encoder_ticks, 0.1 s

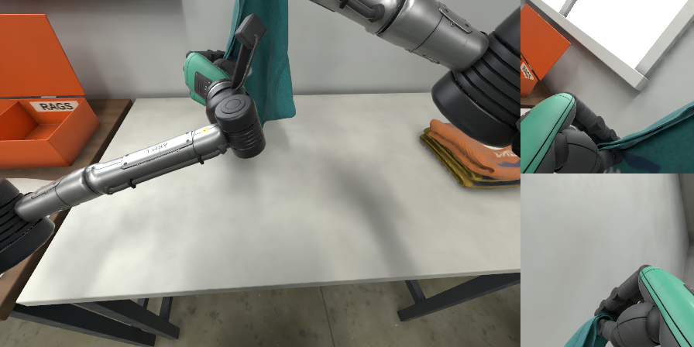R joints 108 12 -74 88 -21 -98 68, 645 -45 487, 85 -46 -25, 21 -13 97, 0, tips 16 39 125, 22 53 126, 4 49 126, -13 47 121, -27 49 110. L joints 76 23 -71 109 -21 -98 150, 627 32 250, 93 -31 -18, -34 -92 -19, 0, tips 16 -36 125, 23 -49 125, 5 -50 127, -13 -47 122, -28 -49 109. Torso joints 180. Base. Head -4 36. Camera 176 -6 422, 67 -6 -74, -7 -100 1
3281,2184,1206,3054,1808,928,2818,0,16,39,125,22,53,126,4,49,126,-13,47,121,-27,49,110,2913,2309,1237,3294,1814,932,3760,0,16,-36,125,23,-49,125,5,-50,127,-13,-47,122,-28,-49,109,180,0,0,2048,2003,2459

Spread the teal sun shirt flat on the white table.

3283,2172,1205,3045,1807,926,2819,0,17,64,114,20,37,120,5,43,122,-13,47,121,-27,49,110,2886,2297,1253,3285,1778,946,3764,0,18,-63,114,19,-36,120,5,-41,122,-13,-46,122,-28,-49,109,180,0,0,2048,2003,2459
